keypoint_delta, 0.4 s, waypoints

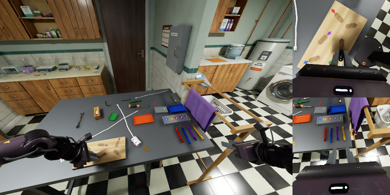R 387 444 249, -12 74 66, 98 0 18, 30. L -283 578 247, 32 92 23, 58 0 -81, 15. Base. Camera 1475, 0 58 81, 100 0 0

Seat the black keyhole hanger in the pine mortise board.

R500500500 L521502515490500512508500488 B500500500
